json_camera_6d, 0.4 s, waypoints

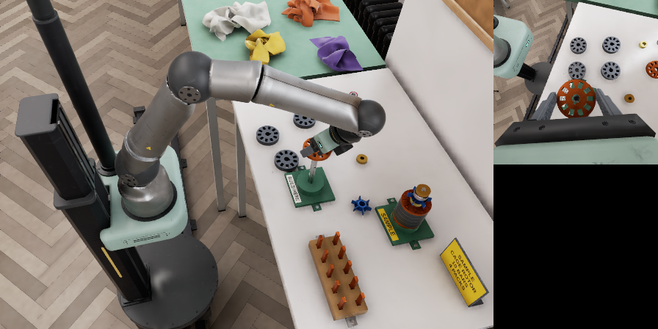R 184 -49 1031, -29 21 94, 82 -46 35, 75. Base. Camera 976, 0 -61 -79
{"arm": {"position": [0.184, -0.049, 1.031], "rotation": [-0.499, -0.866, 0.040, 0.818, -0.455, 0.351], "gripper": 0.075}, "base": [0.000, 0.000, 0.000]}

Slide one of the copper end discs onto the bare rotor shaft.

{"arm": {"position": [0.186, 0.002, 1.098], "rotation": [-0.499, -0.866, 0.040, 0.818, -0.455, 0.351], "gripper": 0.065}, "base": [0.000, 0.000, 0.000]}
